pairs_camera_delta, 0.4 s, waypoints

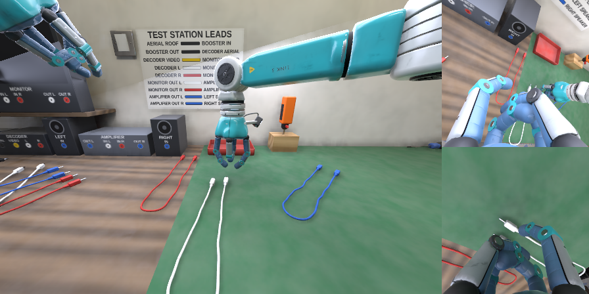R 27 45 395, 0 95 30, -24 29 -93, 0, tips 0 15 99, 15 0 123, 0 -15 76, -15 0 123. L -244 -141 270, 23 49 84, 26 -86 43, 0, tips 0 -15 98, 15 0 123, 0 15 76, -15 0 123. Base. Head 0 20. Camera 1059, 0 -94 -35

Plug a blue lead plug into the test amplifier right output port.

R: position x=+125 y=-16 z=+20 rotation rx=+18.4 ry=+16.4 rz=-1.8 thumb thumb_x=+0 thumb_y=+9 thumb_z=-14 index index_x=+0 index_y=+0 index_z=+0 middle middle_x=+0 middle_y=-2 middle_z=+3 ring ring_x=+0 ring_y=+0 ring_z=+0 | L: position x=-1 y=+0 z=+0 thumb thumb_x=+0 thumb_y=-8 thumb_z=-13 index index_x=+0 index_y=+0 index_z=-1 middle middle_x=+0 middle_y=+2 middle_z=+3 ring ring_x=+0 ring_y=+0 ring_z=-1 | base forward=+0 left=+0 turn_left=+0.0
